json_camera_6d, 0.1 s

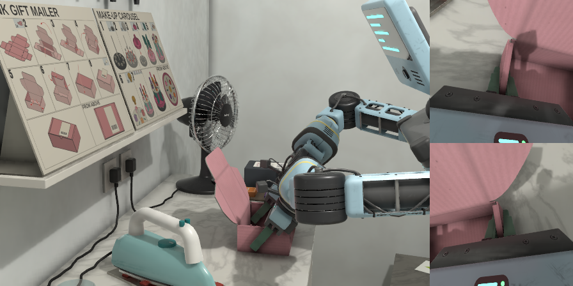R 117 212 1644, -62 73 29, 22 -19 96, 10. L 104 253 1447, -58 76 29, 22 -19 96, 9. Base. Camera 558, 1 -98 -20
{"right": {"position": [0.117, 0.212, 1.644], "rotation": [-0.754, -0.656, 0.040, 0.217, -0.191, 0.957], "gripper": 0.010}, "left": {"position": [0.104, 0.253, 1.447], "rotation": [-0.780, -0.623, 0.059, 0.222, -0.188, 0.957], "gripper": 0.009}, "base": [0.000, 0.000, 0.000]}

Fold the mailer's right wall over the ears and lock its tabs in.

{"right": {"position": [0.118, 0.231, 1.648], "rotation": [-0.749, -0.662, 0.043, 0.224, -0.192, 0.955], "gripper": 0.007}, "left": {"position": [0.102, 0.252, 1.448], "rotation": [-0.760, -0.647, 0.051, 0.228, -0.193, 0.954], "gripper": 0.004}, "base": [0.000, 0.000, 0.000]}
